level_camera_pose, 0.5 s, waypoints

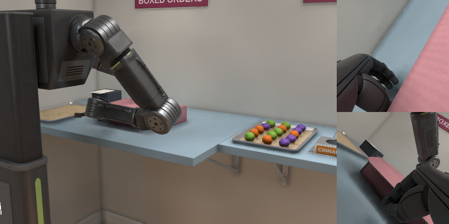R -257 373 1502, 5 82 57, 8 -58 81, 0, tips 11 37 103, 19 41 105, 3 42 105, -10 42 102, -23 44 92. L -41 390 1783, 5 100 3, -85 6 -53, 30, tips 13 -18 104, 17 -61 106, 3 -61 105, -11 -61 103, -23 -62 92. Base. Camera 1262, 0 22 98, 100 0 0
R436593626505582557508442581000t500500500i500500500m500500500r500500500l500500500 L490598696505600503415506447030t500500500i500500500m500500500r500500500l500500500 B500500500

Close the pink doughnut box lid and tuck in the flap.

R441598634506582557508442581000t501501500i499499500m500499499 Ll499501500
